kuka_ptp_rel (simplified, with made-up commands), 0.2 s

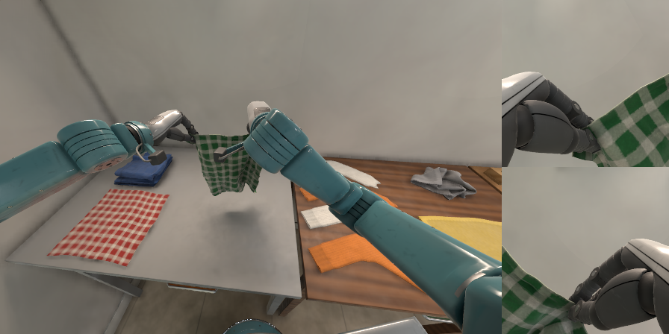R joints 59 12 -48 126 -9 -110 48, 518 -83 1173, 55 -7 -83, 83 -9 55, 0, tips 15 43 125, 22 52 126, 4 46 125. L joints 74 47 -64 119 34 -49 63, 554 87 1148, 41 -41 -81, -80 26 -54, 0, tips 14 -46 125, 22 -52 126, 5 -52 126. Torso joints 350. Base. Head -9 43. Camera 136 -12 1411, 72 -11 -68, -15 -99 0

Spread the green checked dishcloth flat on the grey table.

R: PTP_REL {A1 0.31, A2 -0.68, A3 -0.76, A4 -0.21, A5 -1.11, A6 -0.92, A7 0.41}
R: GRIP(0.1)
L: PTP_REL {A1 2.29, A2 0.39, A3 -0.97, A4 0.80, A5 -0.62, A6 -1.52, A7 -0.88}
SET_torso({t1 -1.8})
